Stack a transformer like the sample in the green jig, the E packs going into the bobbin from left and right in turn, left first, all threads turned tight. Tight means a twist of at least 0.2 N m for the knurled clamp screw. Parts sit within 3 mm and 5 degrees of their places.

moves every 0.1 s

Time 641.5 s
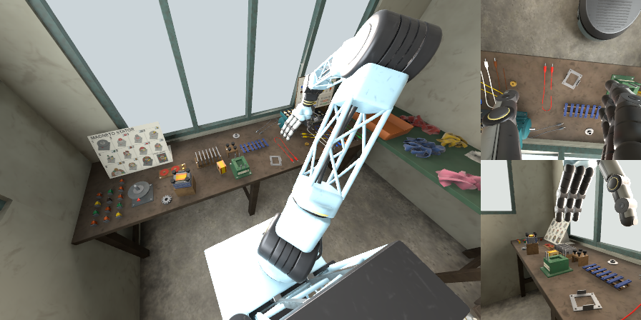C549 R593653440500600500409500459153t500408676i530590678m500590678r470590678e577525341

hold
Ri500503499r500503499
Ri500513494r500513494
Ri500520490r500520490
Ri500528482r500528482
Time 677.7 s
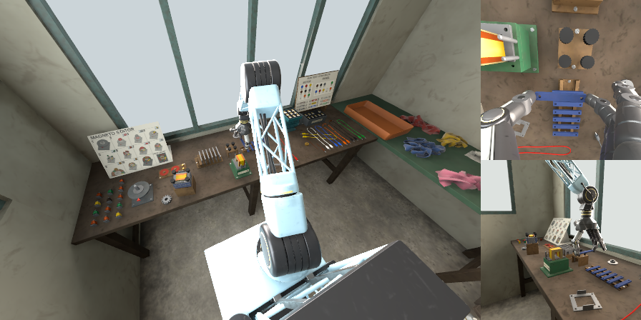C549 R512699465500600501464499593091t500441676i530600674m500555678r470606671e521555379

R503476462
R502485455
R500490451
R501494450
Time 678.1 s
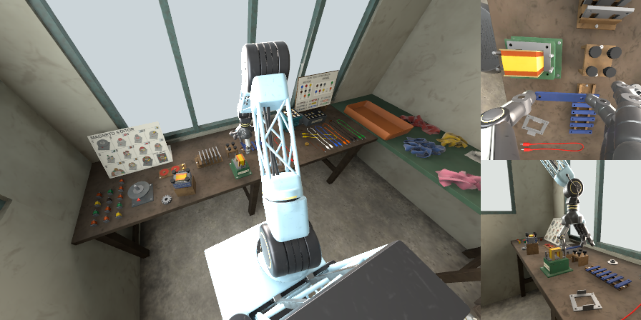C549 R512693446500600501464499593091t500441676i530600675m500555678r470606672e521541367

R502497453
R504502460
R504506469
R503508480
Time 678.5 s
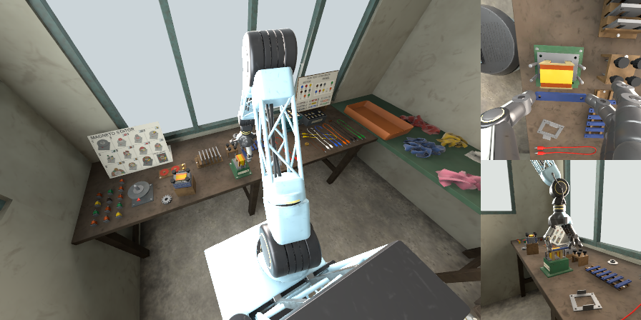C549 R514694431500600501464499593091t500441676i530600675m500555678r470606672e522533360

R502506490
R501503496
R500501499
hold
hold
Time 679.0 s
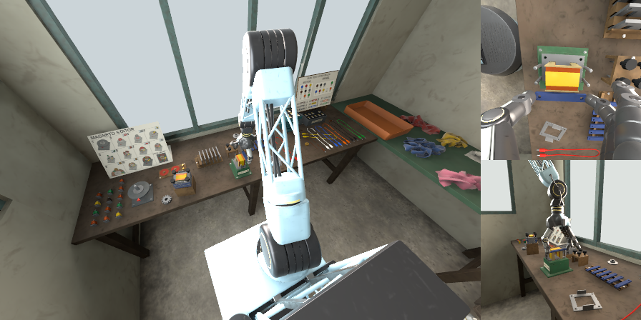C549 R514695429500600500464500593091t500441676i530600675m500555678r470606672e522533360

hold
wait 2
R500504500
R500509501
R499515501
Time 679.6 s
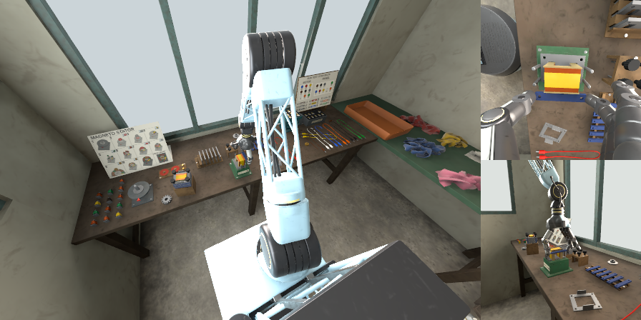C549 R514697429500600500464500593091t500441676i530600675m500555678r470606672e522534361

R498518500499500500500
R498517499
R499514500
R499510500
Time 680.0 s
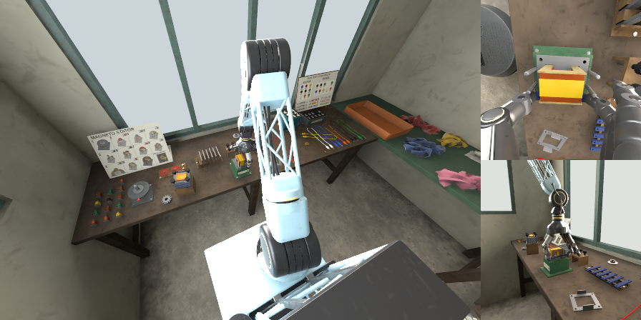C549 R513705429500600499464501593091t500441676i530600675m500555678r470606672e521539365

R499506500
R499503499
Rt500508500m500488500
R500501500t500503500m500496500r500501500
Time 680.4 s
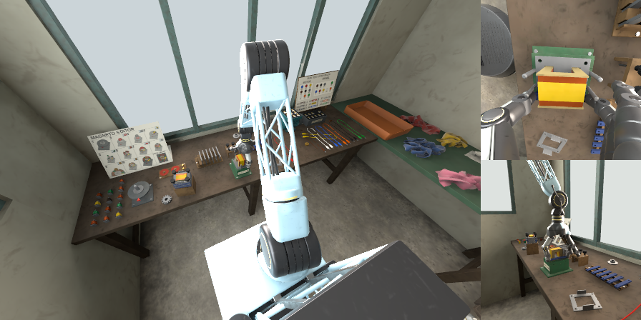C549 R513706429500600499464501593091t500441676i530600675m500555678r470606672e520540366

Rt500499500m500501500
R500500500
Rt500499500r500501500
Rt500499500m500501500
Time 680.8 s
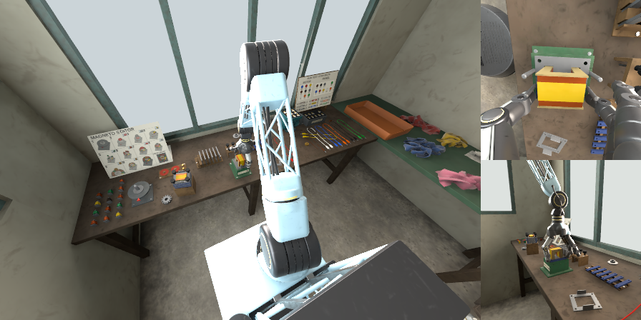C549 R513706429500600499464501593094t500440676i530600675m500557678r470606671e520540367

Rt500497500i500507496m500504500r500505497
Rt500493500i500514491m500507500r500511492
Rt500490500i500519487m500510500
Rt500490500i500517488m500510500
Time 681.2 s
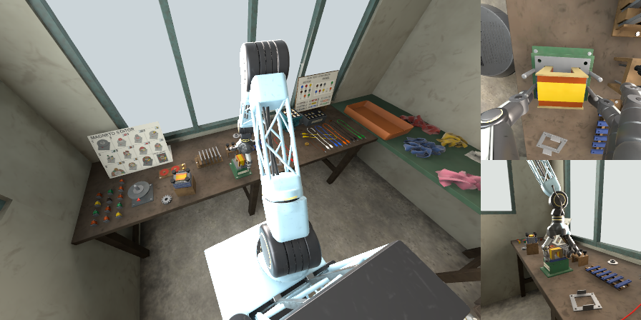C549 R513706429500600499464501593108t500433676i530614665m500565678r470614666e520540366

Ri500512491r500505496
Ri500507494r500505496
Rr500505496
Rr500505496
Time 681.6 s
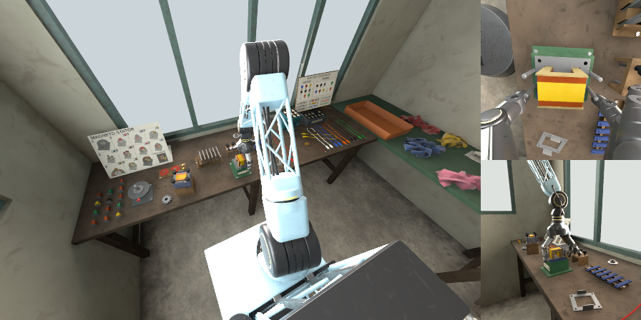C549 R513706429500600499464501593118t500429676i530622659m500569678r470616665e520540366

Ri500504497r500505496
Rr500505496
Ri500503497r500505495
Rr500505496
Rr500504496
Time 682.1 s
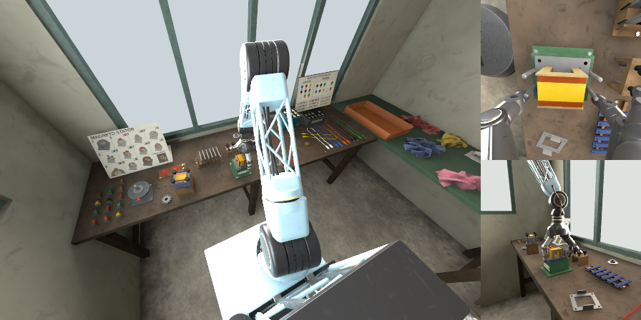C549 R513706429500600499464501593118t500428676i530625657m500570678r470621660e520540366

Rr500503497
Rr500505496
Rr500503497
hold
R500499500r500504496
R500497500
R500493500r500505496
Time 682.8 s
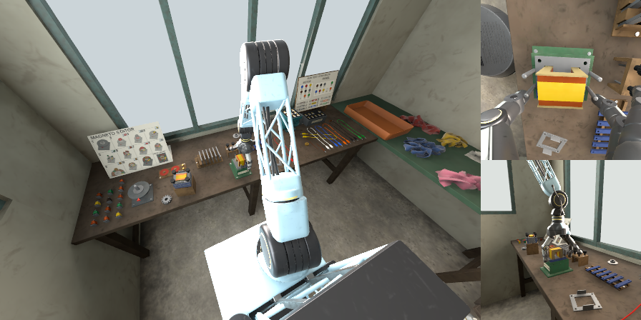C549 R513706429500600499464501593118t500428676i530625657m500570678r470621661e520540366

R500484500
R499475500r500504496
R493469502r500501499
R485469504
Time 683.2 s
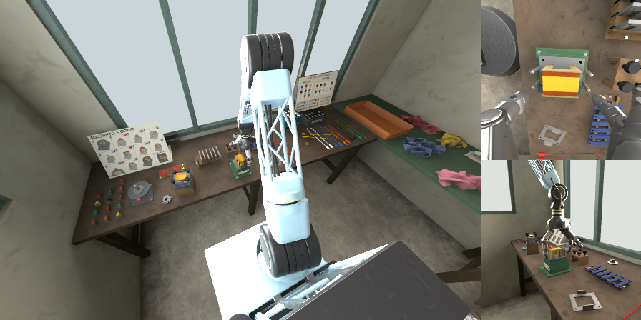C549 R512698429500600499464500593118t500428676i530625657m500570678r470624657e521534361

R473477508
R463486509t500502500m500499500
R455495510t500505500m500496500
R452499510
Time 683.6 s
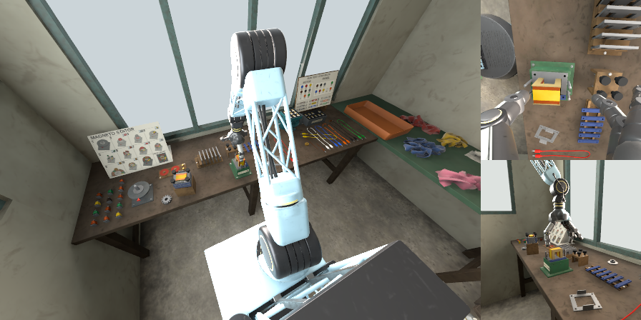C549 R497690433500600499464501593116t500429676i530625657m500569678r470625657e514534358

R449502509m500496500
R448503508m500496500
R447504508t500502500
R447504508
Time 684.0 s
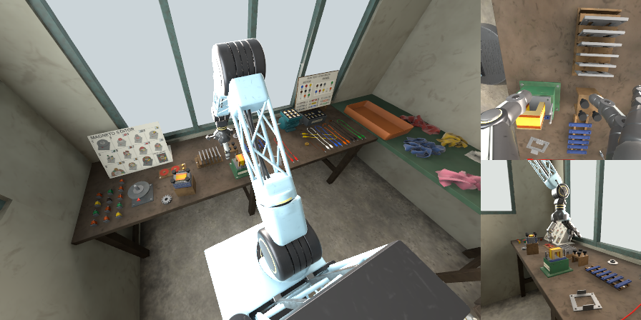C549 R479690436500600499464501593109t500432676i530625657m500564678r470624657e502539360

R448504508t500499500
R449504507501499500500t500503500i500497502m500493500r500498502
R450504507t500502500i500501500m500499500r500500499
R450504507t500503500i500500501m500496500r500499500
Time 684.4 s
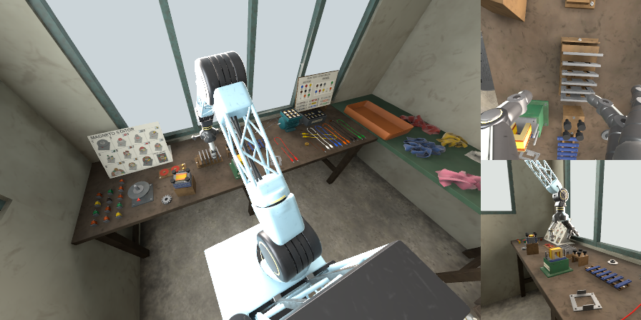C549 R454692440501600499463501593103t500434676i530623658m500560678r470624658e490547361

R452506507t500501500i500502499m500503500r500501499
R456510506r500505496
R467516505r500505496
R479519503501500501500
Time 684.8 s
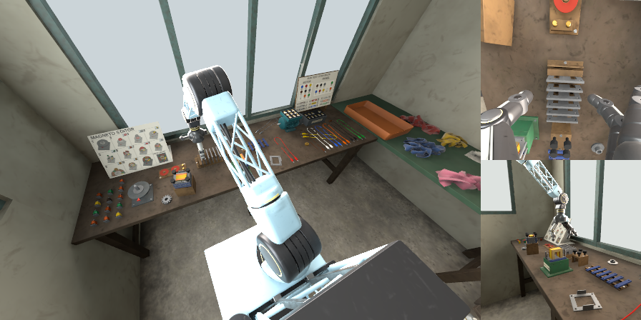C549 R436697442501600499463501593104t500435676i530625657m500562678r470624657e481556363

R491517502
R497512500
R500506500
hold
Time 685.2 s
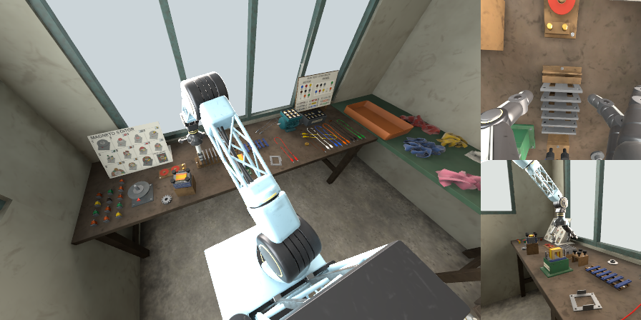C549 R433702443500600500463500593105t500435676i530625657m500562678r470623658e479560365

R501500500
hold
hold
hold
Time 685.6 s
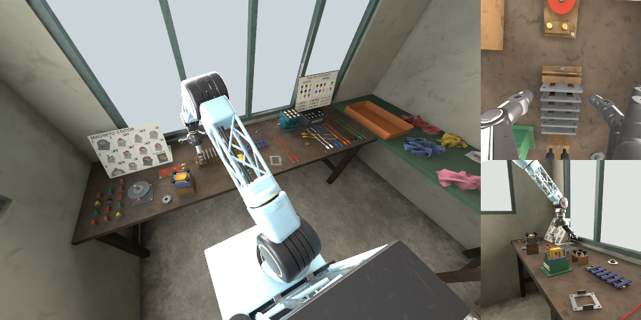C549 R433702443500600500463500593105t500435676i530625657m500562678r470623658e479560365

R500502500
R500505500
R500510500
R500514500
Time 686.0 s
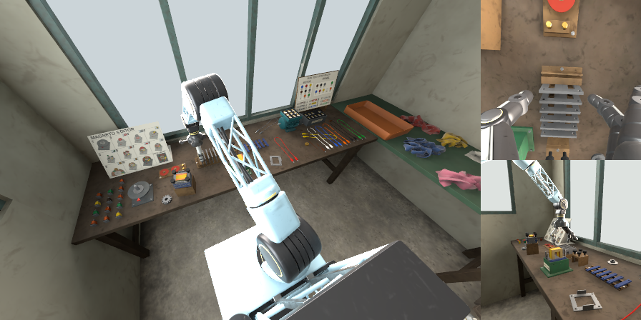C549 R433705443500600500463500593105t500435676i530625657m500562678r470623658e478561366

R500516501
R500516501
R500512500
R500507500t500503500m500499500
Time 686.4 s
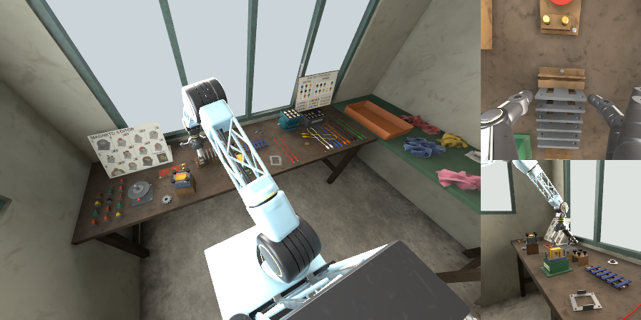C549 R433711443500600500463500593105t500435676i530625657m500562678r470623658e477565368

Rt500506500m500495500
R500501500t500509500m500492500
Rt500506500m500497500
Rt500502500i500499501m500495500r500500499
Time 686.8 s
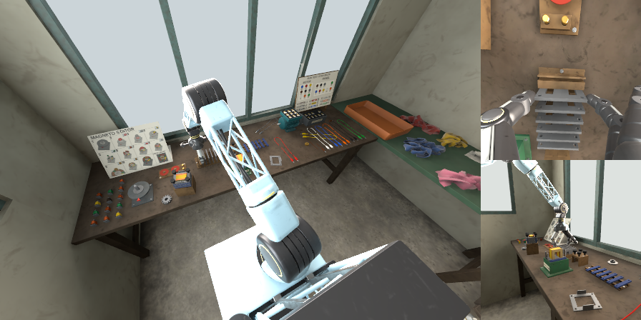C549 R433712443500600500463500593094t500441676i530625657m500558678r470623658e477565368

Rt500506500i500496504m500488500r500497502
Rt500512500i500492507m500479499r500494505
Ri500491507r500493505
Rt500516499i500492507m500478498r500494504
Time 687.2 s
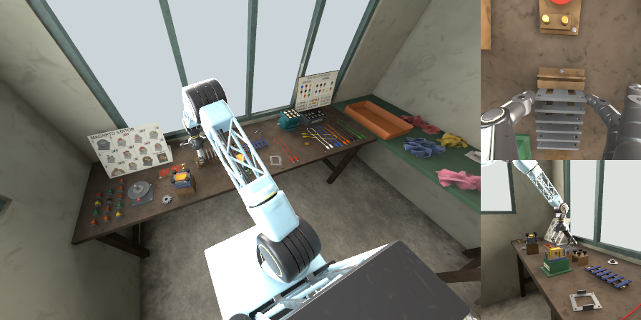C549 R433711443500600500463500593091t500441676i530618663m500555678r470614666e477565368

Ri500492506r500496503
R500498500i500492505r500499501
R500495500i500492505
R500488500i500493504
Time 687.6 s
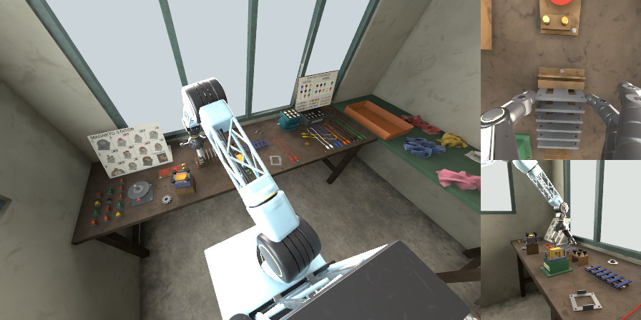C549 R433710443500600500463500593090t500442676i530607670m500555678r470608670e477565368

R500479500i500492504
R501468500
R503461500i500493503r500499500
R511460499i500493503
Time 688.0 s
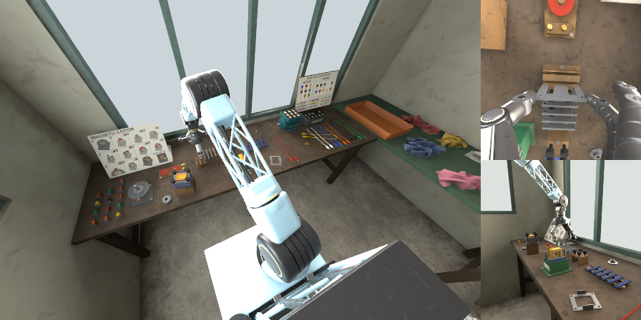C549 R434697443500600500463500593090t500442676i530599674m500555678r470607671e480558364

R521464497
R535473496r500496503
R544480495r500493504
R549486494r500495503
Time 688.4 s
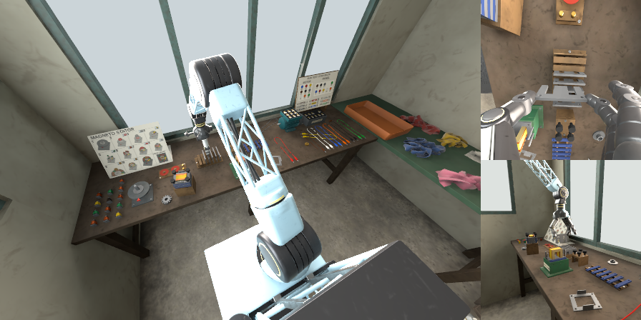C549 R449687441500600501463499593090t500442676i530595676m500556678r470603673e488546360

R550487494m500477497r500500499
R551488494r500499500
R552487494
R552487494r500495502
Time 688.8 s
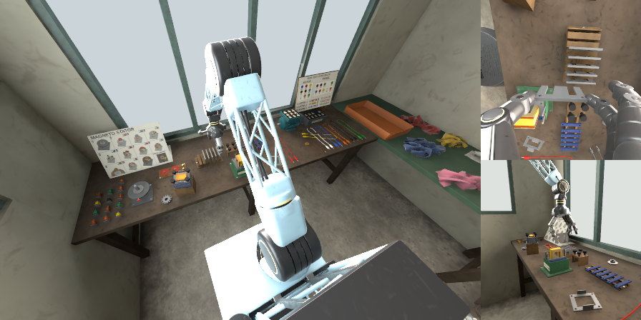C549 R471682438500600501463499593090t500442676i530595676m500556678r470601673e500537357

R552487494
R551489493r500495502
R550491492
R550494490
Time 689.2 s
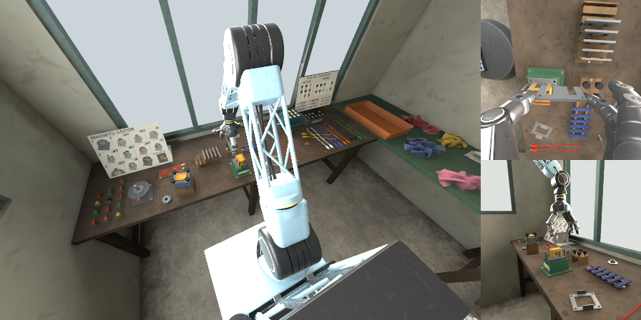C549 R490678436500600501463499593090t500442676i530595676m500555678r470596675e512530353

R550496489
R549500489
R544504490
R533512491
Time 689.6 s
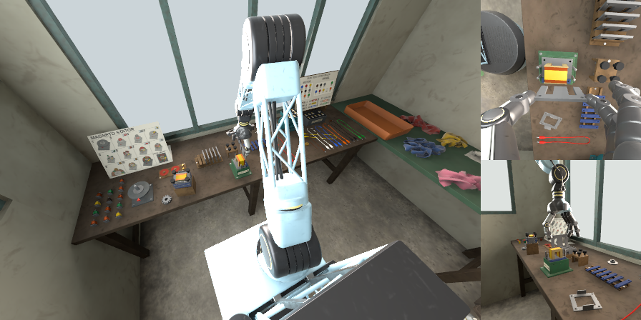C549 R512679431500600500463500593090t500442676i530595676m500555678r470596676e522526351

R521518494
R510523497
R502525499
R499520499
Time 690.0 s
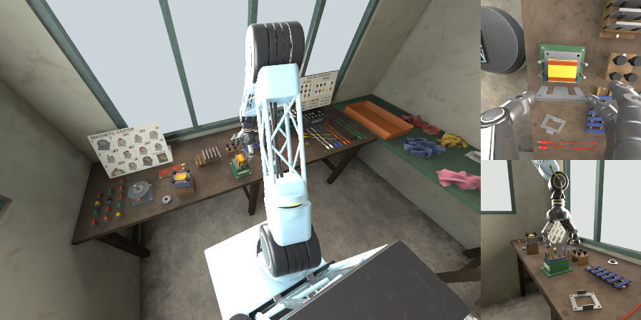C549 R515689429500600500463500593090t500442676i530595676m500555678r470596676e524529355

R498512499
R500505499
R500501500
hold
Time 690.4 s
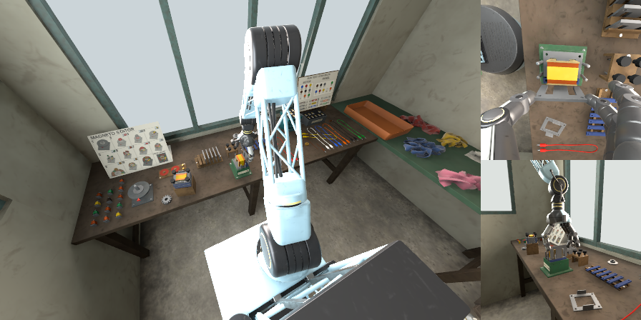C549 R515691429500600500463500593090t500442676i530595676m500555678r470596676e523531358

hold
hold
R497501499
R494503499
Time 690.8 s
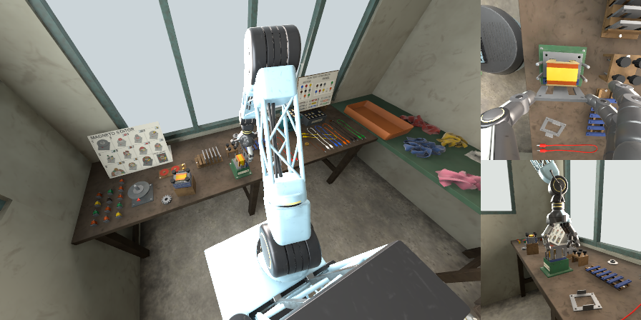C549 R514691429500600500463500593090t500442676i530595676m500555678r470596676e523531358

R493506498
R494507498
R497507499
R501504500
